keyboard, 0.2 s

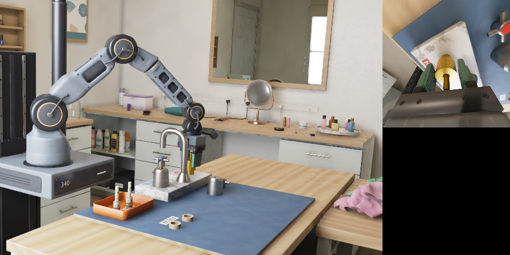R 17 383 1650, 0 100 0, 70 0 -72, 47. Base. Camera 470, 1 15 99, 100 -5 0

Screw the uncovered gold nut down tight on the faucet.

> q24 z7
